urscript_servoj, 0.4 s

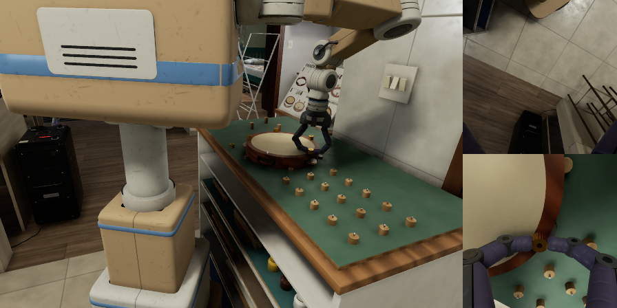R joints 90 62 -119 106 -61 -8 -123, 313 -416 936, 0 0 -100, -27 -96 0, 12, tips 0 -15 129, 0 14 130. L joints 99 55 -116 134 -73 -9 137, 266 320 1005, 0 0 -100, -87 49 0, 126, tips 0 101 126, 0 -101 129. Torso joints 643. Base. Camera -556 -279 1290, 91 13 -40, 15 -99 3
servoj([1.5629, 1.0883, -2.0838, 1.8459, -1.0664, -0.1408, -2.1477]) # right
rq_move(231) # right
set_thumb([0.000, -0.015, 0.129]) # right
set_index([0.000, 0.014, 0.130]) # right
servoj([1.7255, 0.9561, -2.0231, 2.3301, -1.2655, -0.1609, 2.3873]) # left
rq_move(0) # left
set_thumb([0.000, 0.101, 0.126]) # left
set_index([0.000, -0.101, 0.129]) # left
set_torso([0.643])
set_base([0.000, 0.000, 0.0000])

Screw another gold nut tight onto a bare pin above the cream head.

servoj([1.5104, 1.1035, -2.0016, 1.8433, -1.1043, -0.1541, -1.2333]) # right
rq_move(255) # right
set_thumb([0.000, 0.003, 0.118]) # right
set_index([0.000, -0.013, 0.111]) # right
servoj([1.7264, 0.9556, -2.0227, 2.3299, -1.2661, -0.1593, 2.3876]) # left
set_thumb([0.000, 0.102, 0.126]) # left
